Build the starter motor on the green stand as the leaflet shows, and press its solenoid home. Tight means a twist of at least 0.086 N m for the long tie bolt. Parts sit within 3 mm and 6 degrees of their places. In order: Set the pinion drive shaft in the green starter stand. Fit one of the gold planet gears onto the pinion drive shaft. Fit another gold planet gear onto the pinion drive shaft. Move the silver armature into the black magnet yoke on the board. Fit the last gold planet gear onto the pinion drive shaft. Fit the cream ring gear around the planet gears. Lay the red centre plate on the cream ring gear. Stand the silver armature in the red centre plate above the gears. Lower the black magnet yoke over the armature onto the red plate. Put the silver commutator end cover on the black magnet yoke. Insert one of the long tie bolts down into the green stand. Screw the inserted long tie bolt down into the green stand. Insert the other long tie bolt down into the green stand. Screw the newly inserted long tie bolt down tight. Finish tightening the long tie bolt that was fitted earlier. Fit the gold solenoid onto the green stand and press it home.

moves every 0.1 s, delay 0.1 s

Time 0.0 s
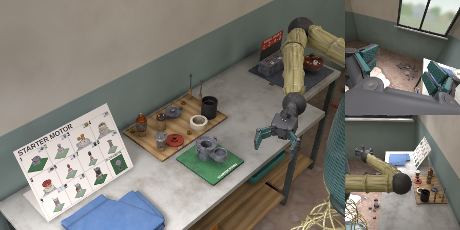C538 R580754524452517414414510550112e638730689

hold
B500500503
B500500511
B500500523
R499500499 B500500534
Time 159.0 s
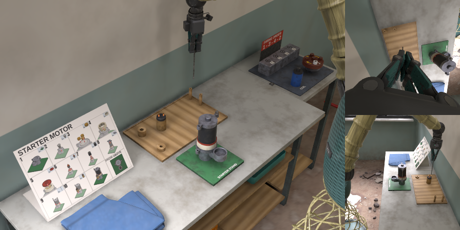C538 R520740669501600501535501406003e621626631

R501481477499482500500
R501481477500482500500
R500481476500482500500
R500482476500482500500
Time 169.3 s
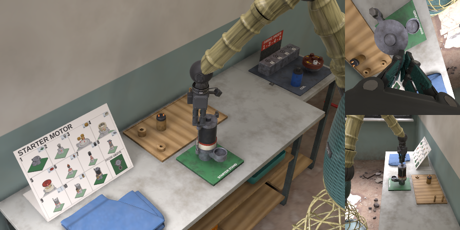C538 R522778591500600500491500400003e600630574

R500498499500515500500
R500498499500509500500
hold
hold
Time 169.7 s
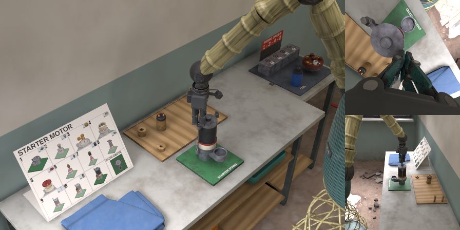C538 R522778591500600500477500403003e600631570

R500500500500500500500
hold
hold
hold
R500500500500500500500
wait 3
R500500500500500500510
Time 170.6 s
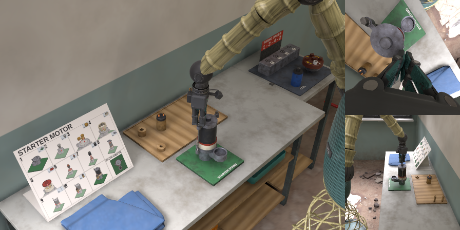C538 R522778591500600500476500403003e600631571

R500499500500500500508
R500498500500499500500
hold
hold
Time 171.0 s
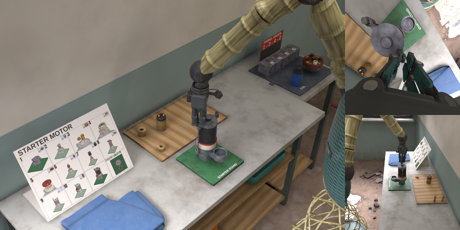C538 R522778591500600500477500403014e600630571

R500500500500486500500
R500500500500465500500
R501500500500453500500
R501500500500449500500
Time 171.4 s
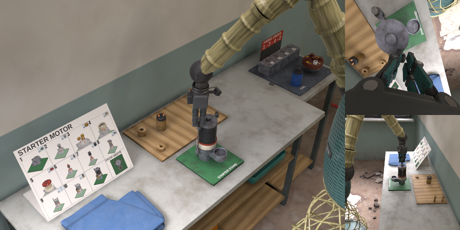C538 R522778591500600500521500402014e600629582

R500500499500449500500
R500500499500449500500
R500500500500449500500
R500500500500449500500e500505541
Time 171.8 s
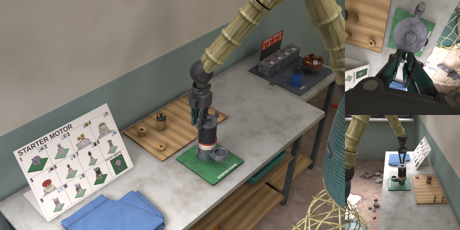C538 R522778591499600500584500446014e601629602

R500500500500449500500
R501500499500449500500
R501500500500449500500
R500500500500449500500
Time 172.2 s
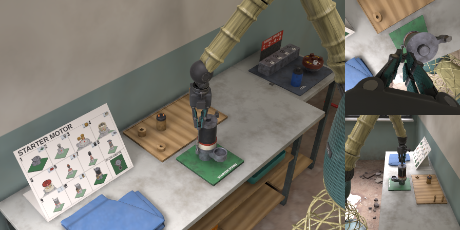C538 R522778591499600500598501521014e600633621

R500500499500449500500
R500501499500449500500
R500500500500450500500
R500500500500450499500
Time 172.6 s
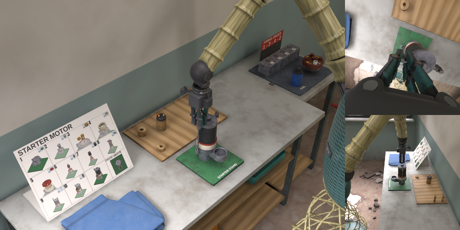C538 R522778591499600500554501584014e599642640

R500500499500462500500
R500500499500483500500
hold
R501499499500501500486
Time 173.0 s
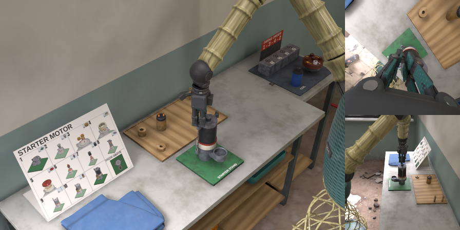C538 R522778591500600500522500597014e598646648

hold
hold
R501500499
hold
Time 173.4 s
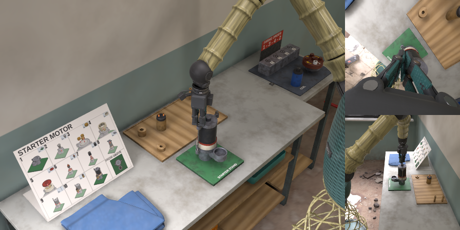C538 R522778591499600500523500597003e599646647

R501500499500513500500
R501500499500534500500
R501500499500547500500
R501500499500551500500
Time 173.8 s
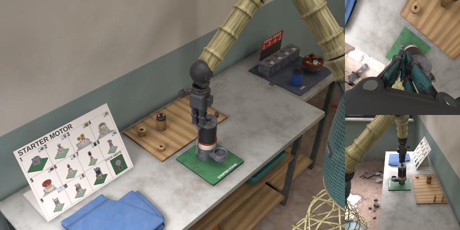C538 R522778591499600499562501579003e599641639

R501499500500552500500
R501499500500552500500
R501499500500551499500e501483451
R501499500500551499500
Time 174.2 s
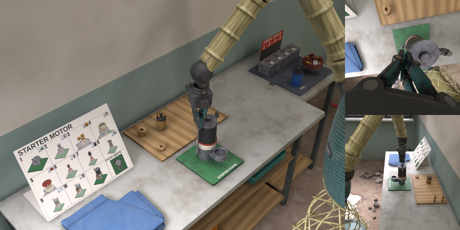C538 R522778591499600499599501513003e600633620

R501499499501551500500
R501499500501551500500
R501499500501551499500
R500499500501551499500
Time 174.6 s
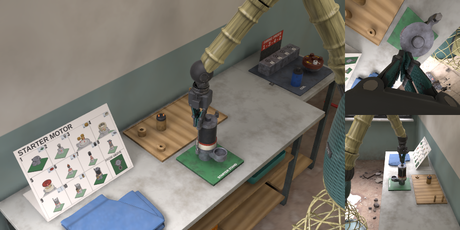C538 R522778591499600499580500440003e600629600

R500499500500551500500
R500498500501551500500
R500498500501551500500
R500498500500551500500
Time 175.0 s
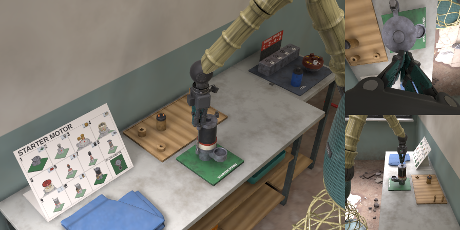C538 R522778591499600500514500401003e600629581

R500498500500537500500
R500498500501516500500
hold
hold
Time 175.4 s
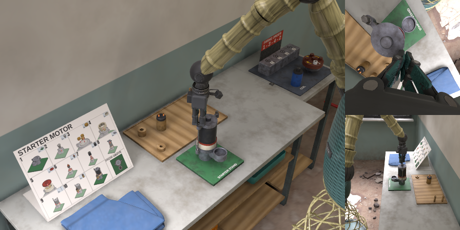C538 R522778591499600500480500402003e600630573

R500498499500500500510
R501498499500496500508
R501498499500478500500
R501500499501459500500
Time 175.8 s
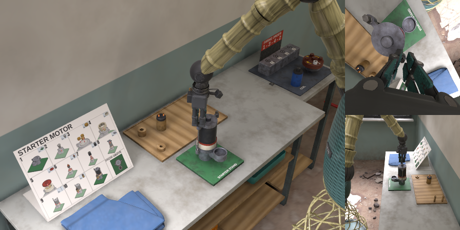C538 R522778590499600500494500400014e600629576

R500501501500450500500
R500501500500448499500e500498543
R500500500500449500500
R500500499500449500500
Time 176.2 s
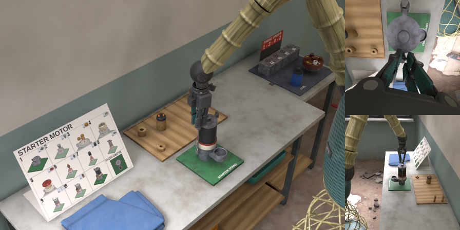C538 R522778590499600500566500425014e600628595

R501500499500449500500
R501500500500449500500
R500500500500449500500
R500500500500450500500
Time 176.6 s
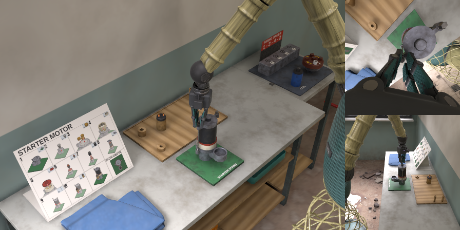C538 R522778590499600500600501494014e600631615

R500500500500449500500e499513541
R501500500500449500500
R500500499500449500500
R500500499500449500500
